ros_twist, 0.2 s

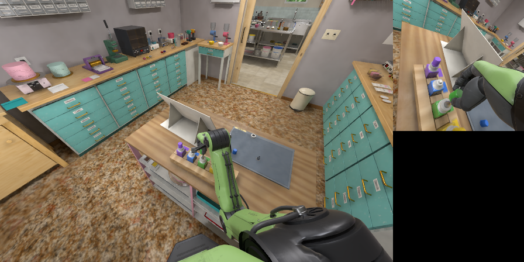R 483 -165 182, 0 0 -100, 100 -5 0, 16, tips 15 31 124, 24 61 125, 6 63 125, -10 44 55. Base. Head -17 46. Camera 127 -24 709, 66 -21 -72, -30 -95 0

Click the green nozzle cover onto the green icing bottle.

twist: {linear: {x: -0.019, y: -0.013, z: -0.081}, angular: {x: -0.01, y: 0.00, z: -0.05}}
gripper: {position: 0.001}
thumb: {thumb_x: 0.000, thumb_y: 0.000, thumb_z: 0.000}
index: {index_x: 0.000, index_y: 0.000, index_z: 0.000}
middle: {middle_x: 0.000, middle_y: 0.000, middle_z: 0.000}
ring: {ring_x: 0.000, ring_y: 0.000, ring_z: 0.000}
cmd_vel: {linear: {x: 0.000, y: 0.000}, angular: {z: 0.00}}
head: {pan: 0.00, tilt: 0.00}
